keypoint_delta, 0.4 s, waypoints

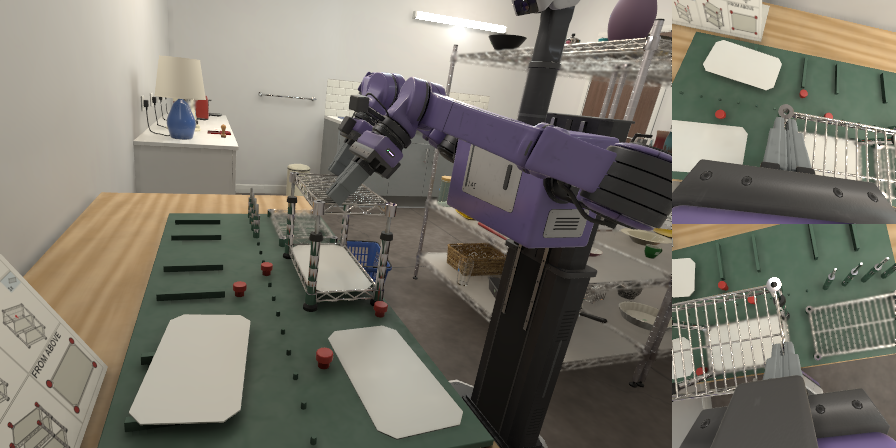R 18 177 932, -46 87 -14, -28 1 96, 3. L 19 174 683, -60 78 -18, -28 0 96, 3. Base. Camera 407, 3 32 95, 100 -10 0

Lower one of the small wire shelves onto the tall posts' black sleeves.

R500509500499500505502500496 L501509501500499495498499503 B500500500
